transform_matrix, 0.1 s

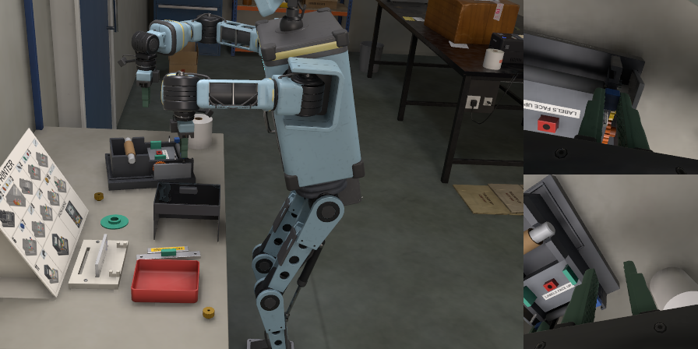R 506 -218 201, 0 0 -100, -5 -100 0, 30. L 365 -14 105, 0 0 -100, -20 98 0, 15. Base. Camera 283 1873 959, -9 -89 -44, -100 6 7
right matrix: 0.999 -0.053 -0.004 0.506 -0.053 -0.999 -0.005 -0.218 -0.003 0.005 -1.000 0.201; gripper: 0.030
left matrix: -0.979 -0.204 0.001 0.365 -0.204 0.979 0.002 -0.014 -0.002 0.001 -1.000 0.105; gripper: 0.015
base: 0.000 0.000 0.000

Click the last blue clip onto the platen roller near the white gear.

right matrix: 0.999 -0.053 -0.004 0.506 -0.053 -0.999 -0.004 -0.218 -0.004 0.005 -1.000 0.200
left matrix: -0.979 -0.204 0.002 0.364 -0.204 0.979 0.001 -0.015 -0.002 0.001 -1.000 0.100; gripper: 0.000
